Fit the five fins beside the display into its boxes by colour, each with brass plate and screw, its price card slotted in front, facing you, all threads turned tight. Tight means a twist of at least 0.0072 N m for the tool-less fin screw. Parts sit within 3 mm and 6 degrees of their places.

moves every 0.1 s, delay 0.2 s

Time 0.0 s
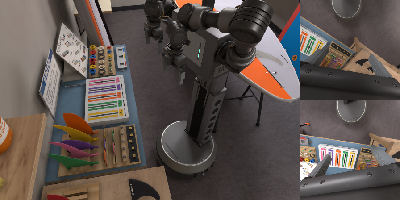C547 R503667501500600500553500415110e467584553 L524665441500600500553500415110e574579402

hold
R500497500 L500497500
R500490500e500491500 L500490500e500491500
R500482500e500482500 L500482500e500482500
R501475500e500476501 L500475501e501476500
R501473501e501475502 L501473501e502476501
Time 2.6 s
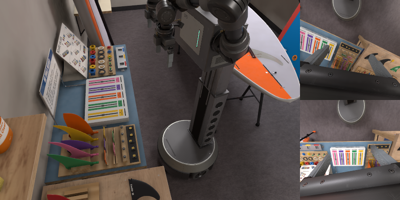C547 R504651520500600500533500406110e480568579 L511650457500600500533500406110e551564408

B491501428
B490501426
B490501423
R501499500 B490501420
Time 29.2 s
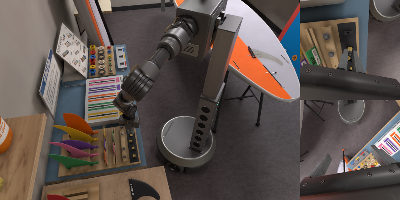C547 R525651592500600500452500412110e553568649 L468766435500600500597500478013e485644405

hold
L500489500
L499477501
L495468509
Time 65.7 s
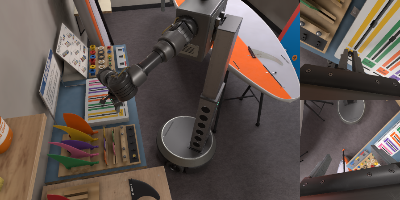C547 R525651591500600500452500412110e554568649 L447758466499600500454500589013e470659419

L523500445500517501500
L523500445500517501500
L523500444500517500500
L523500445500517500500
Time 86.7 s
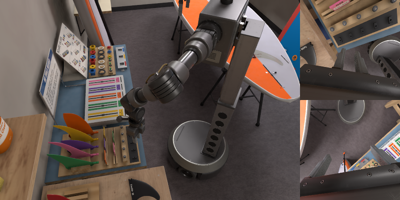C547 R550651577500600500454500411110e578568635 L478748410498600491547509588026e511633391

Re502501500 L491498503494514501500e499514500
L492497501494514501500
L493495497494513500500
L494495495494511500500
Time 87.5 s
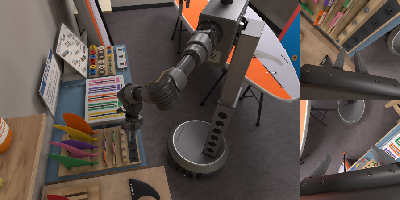C547 R550651577500600500454500411110e578568635 L471745410490597476577523560026e511643391

L498493491496505501500e506505497
L498495494497503501500e503501498
L500497497498502500500e501501500
hold
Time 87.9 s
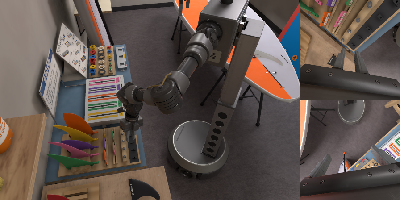C547 R550651577500600500454500411110e578568635 L470743407488595472581526553026e514645389

hold
L500500500
hold
hold
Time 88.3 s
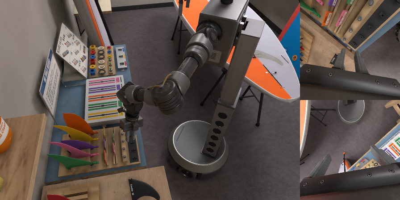C547 R550651577500600500454500411110e578568635 L470743406488595470582527551026e514646389

hold
hold
L499500501
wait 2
L500500500
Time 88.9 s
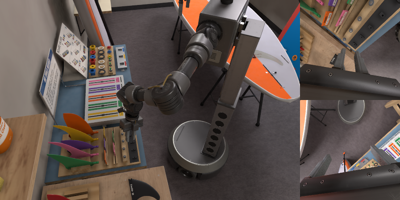C547 R550651577500600500454500411110e578568635 L470743407487595470581527551026e513645389

hold
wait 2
L498500501501498502500
L495500504503493504500
L491500507505488508500
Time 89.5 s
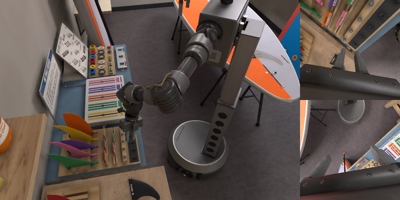C547 R550651577500600500454500411110e578568635 L470743406488595470581527551026e513645389

L487500509508482511500
L483501512511477514500
L479499513513471517500
L475497514516467519500
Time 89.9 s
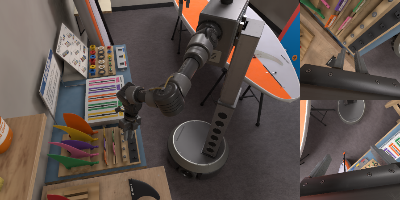C547 R550651577500600500454500411110e578568635 L466743410481595476566530569026e518651388

L472495515520462520500
L470493514523457521500
L470491512526454521500
L470489509529451521500e523544507
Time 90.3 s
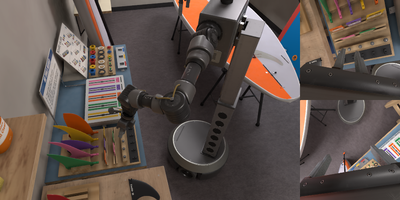C547 R550651577500600500454500411110e578568635 L457742415468594485525524594026e523659387

L471488506532449520500e523548511
L472488503536446519500e521549516
L475489500538446518500e519548520
L479490498540447517500e518548525
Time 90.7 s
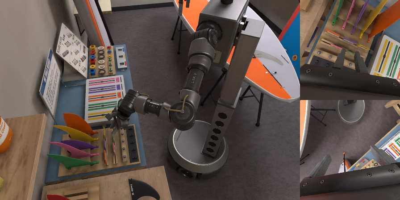C547 R550651577500600500454500411110e578568635 L443737419447585494450475583026e534680391

L483493496542447515500e516548529
L487496494542448514500
L491500493541450512500
L495503494541453511500
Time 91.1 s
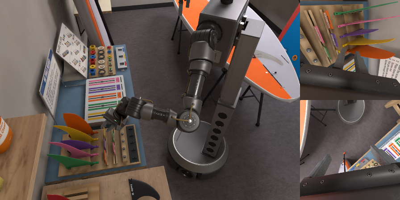C547 R550651577500600500454500411110e578568635 L435734418435575495425436514026e539695399

L498506496540456509500
L500510497538459508500e505530537
L501511499534464506500e503525534
L503512501531468505500e503521532
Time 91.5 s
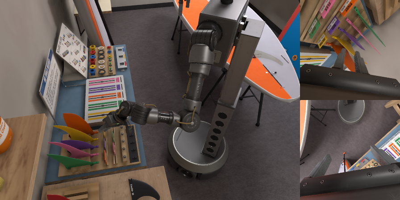C547 R550651577500600500454500411110e578568635 L433735415429569491453443432026e542711414

L504512502527472504500e502518529
L504511503522477503500e501514525
L503509503517482502500e500511520
L502507502512487502500e500507514
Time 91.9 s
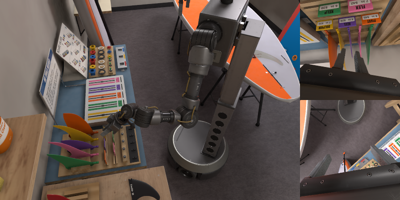C547 R550651577500600500454500411110e578568635 L434740415429569489500484401026e543721429

L501504501507492501500e500504509
L501502501503497500500
hold
hold
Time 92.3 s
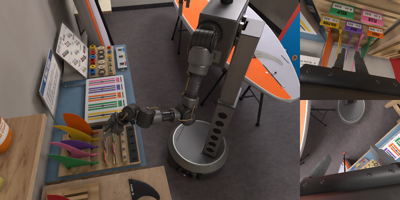C547 R550651577500600500454500411110e578568635 L435743416429570488516499401026e544723433

hold
L495502495
L488505488500500499500
L478510479501500498500
L471514473501500498500
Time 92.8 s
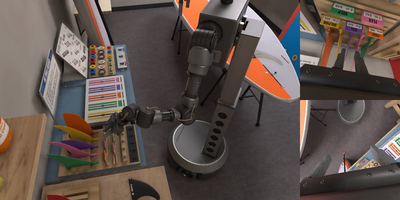C547 R550651577500600500454500411110e578568635 L434743416429570488517500401026e543723433

L470514472500500498500
L475511476500500498500
L482507482500500498500
L489504489
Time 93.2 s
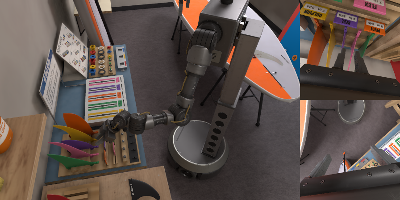C547 R550651577500600500454500411110e578568635 L424748406431572489516500401026e534718428

hold
L499500499
hold
hold
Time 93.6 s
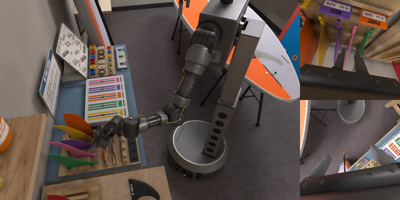C547 R550651577500600500454500411110e578568635 L418750401433573489516500401026e528714425

L495505499
L489511498
L481519496
L476524495
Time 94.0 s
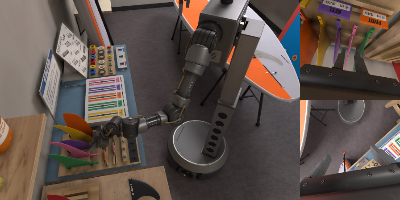C547 R550651577500600500454500411110e578568635 L416752400433573489516500401026e526713425

L476525495
L478523495
L484517497
L490510498
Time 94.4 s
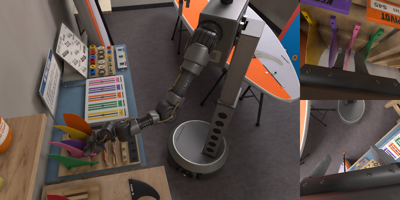C547 R550651577500600500454500411110e578568635 L408761399433573489516500401026e518709425

L496504500
hold
hold
hold
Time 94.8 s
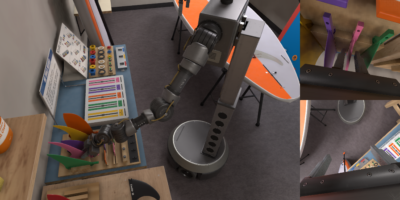C547 R550651577500600500454500411110e578568635 L404765398433573489516500401026e512706427

hold
L500500500501500500474
hold
L500500500500500500500
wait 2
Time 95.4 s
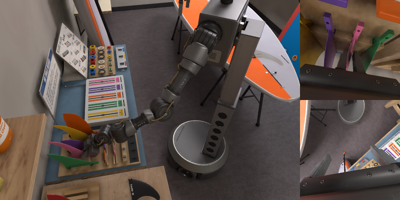C547 R550651577500600500454500411110e578568635 L404765398433573489516501401009e511706427

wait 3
L501488500
L501476500
L505463500
L513460503
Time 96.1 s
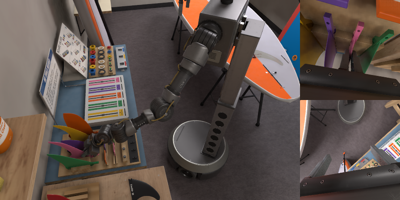C547 R550651577500600500454500411110e578568635 L404764398433573489516500401007e512706427

L530471506
L546486509
L557495509
L560497510
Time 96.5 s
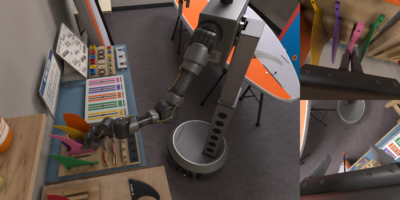C547 R550651577500600500454500411110e578568635 L410750399433573489516500401007e519709424

L558499515
L553500522
L536500536
L518501550
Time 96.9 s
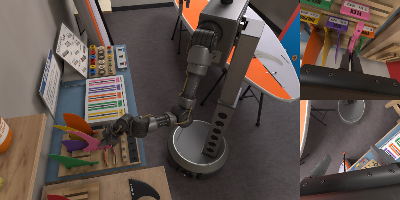C547 R550651577500600500454500411110e578568635 L433749404433573489516500401007e540719427

L502501558501501499500
L493501560
L489500560500500499500
L490500560
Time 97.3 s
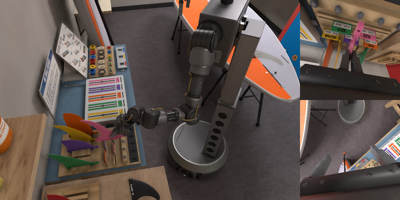C547 R550651577500600500454500411110e578568635 L443749421433573489516500401007e549725436

L490499559
L490500560500501500500
L490500559e480491482
L490500559e469486479
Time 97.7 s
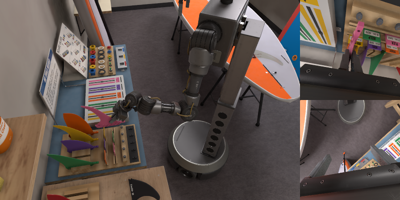C547 R550651577500600500454500411110e578568635 L438749446434574489517500401007e548728444

L490501560501500499500e460484484
L490501560
L491500561
L491500560501501499500
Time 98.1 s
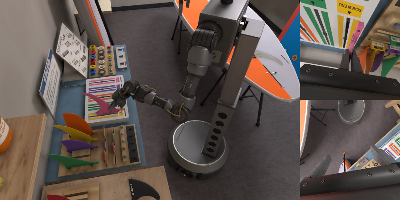C547 R550651577500600500454500411110e578568635 L434749472435575489517500401007e531720435

L491500560
L491500561
L491499559500500499500
L491499560
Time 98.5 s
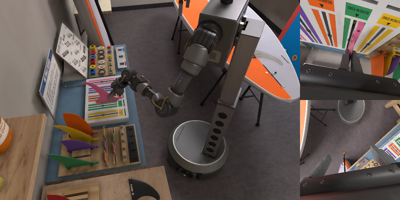C547 R550651577500600500454500411110e578568635 L430749497436576490516501401007e513715444

L491500561501501498500
L492500561503501497500
L494500559507501494500
L495499558512501492500
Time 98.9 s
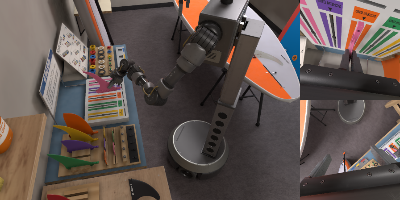C547 R550651577500600500454500411110e578568635 L427749518437577490516500401007e504713459

L496500551514501490500
L497501544514501490500
L499505528510501493500
L500508515506501496500
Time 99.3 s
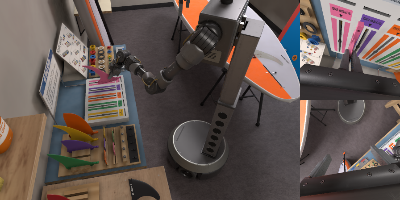C547 R550651577500600500454500411110e578568635 L424749541446584502516512402007e506715483

L500506504
hold
L500500499
hold
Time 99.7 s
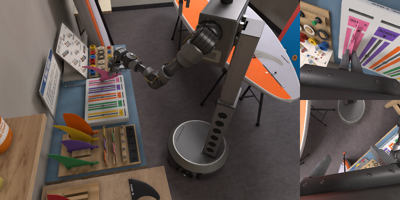C547 R550651577500600500454500411110e578568635 L424752549452587511516520403007e509715493

hold
hold
hold
hold
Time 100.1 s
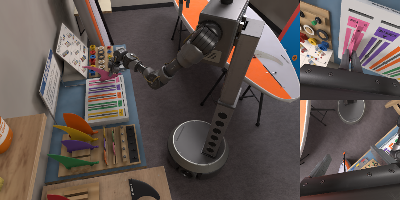C547 R550651577500600500454500411110e578568635 L424752549452587511516520403007e509715493

hold
L500501499
L500503499499500501500
L500503499
L500502499
hold
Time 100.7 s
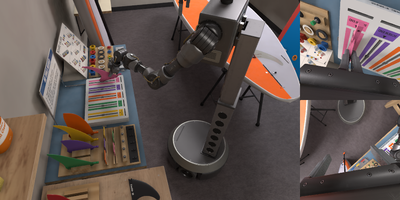C547 R550651577500600500454500411110e578568635 L424753549452587510515520403007e509715492

L501500498
L501500498
hold
L500501500498500500500
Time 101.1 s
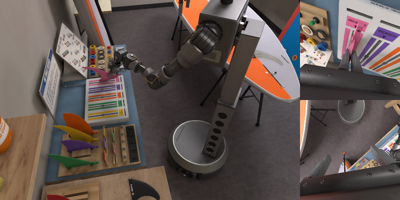C547 R550651577500600500454500411110e578568635 L424753548452587510516520403007e509715492

L500501502495500499500
L499501504492500498500
L499502507490500498500
L500502508489500498500
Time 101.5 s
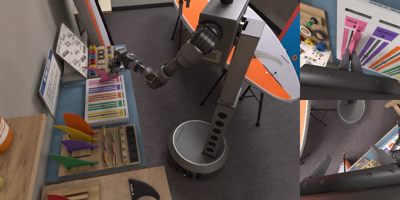C547 R550651577500600500454500411110e578568635 L424754548452588506516515402007e507714492

L499502506490500498500
hold
L499501501498500499500
hold
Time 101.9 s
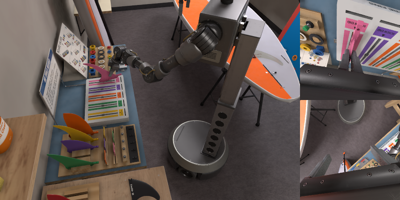C547 R550651577500600500454500411110e578568635 L424754551454589493516501401007e502708497

hold
hold
hold
L500496500500500498500
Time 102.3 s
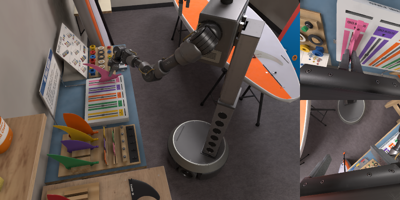C547 R550651577500600500454500411110e578568635 L423755551455589493516500401007e501707498

L500492500501500496500
L501491499504500496500
L501493498507500498500
L502497496509500500500
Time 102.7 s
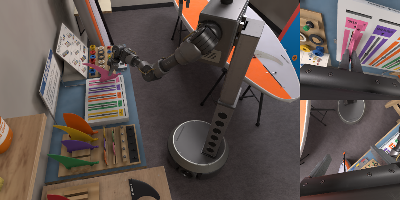C547 R550651577500600500454500411110e578568635 L423753551458591494516501401007e501706499

L501498496510500501500
L501500496510500502500
L501500496509500502500
L501500497
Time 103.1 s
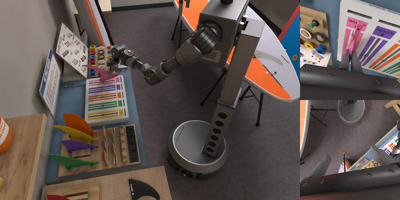C547 R550651577500600500454500411110e578568635 L424752550458591507516515402007e506712496

L500499498502500501500
hold
hold
hold
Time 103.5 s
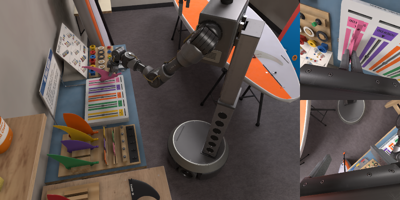C547 R550651577500600500454500411110e578568635 L424752549457590511516520403007e509714495

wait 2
L500501500
L500504500
L500504500
L501503500
L501501499
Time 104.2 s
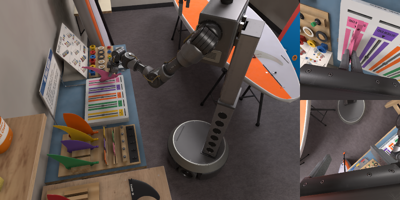C547 R550651577500600500454500411110e578568635 L424753549457590511515520403007e509714495

L501500498
L500500497
hold
L500501500498500499500
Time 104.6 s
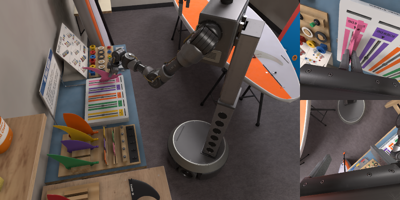C547 R550651577500600500454500411110e578568635 L424753548457590512515520403007e509714495

L500501502495500499500
L500501504491500498500
L499502506489500498500
L499501507489500498500
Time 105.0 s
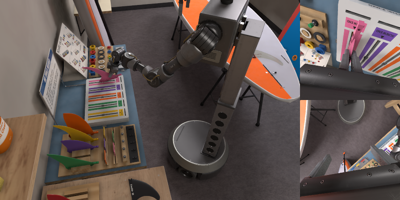C547 R550651577500600500454500411110e578568635 L424754549458591508515515402007e508713495

L499501506491500498500
L500500504495500499500
hold
hold
